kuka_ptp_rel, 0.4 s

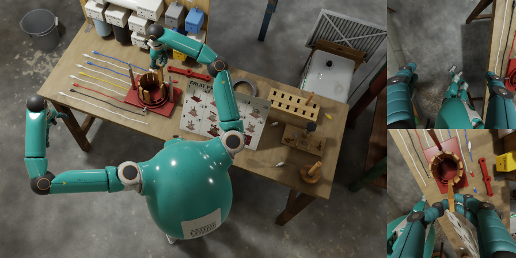R joints 130 40 -82 61 -65 105 -71, 530 -60 321, -1 -1 -100, 53 -85 0, 6, tips 0 -11 145, 12 11 146, -12 12 146. L joints 110 108 -67 98 -68 113 -30, 361 470 315, 1 0 -100, 64 -77 1, 126, tips 0 75 145, 12 -74 147, -12 -74 147. Torso joints 457. Base. Camera -490 189 1771, 40 -18 -90, -35 -94 3

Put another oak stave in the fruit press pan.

R: PTP_REL {A1 -7.04, A2 -2.86, A3 0.93, A4 9.44, A5 -3.89, A6 -8.02, A7 -21.51}
R: GRIP(0.0)
L: PTP_REL {A1 -0.25, A2 -0.06, A3 -0.21, A4 -0.02, A5 -0.05, A6 -0.25, A7 -0.11}
SET_torso({t1 0.9})
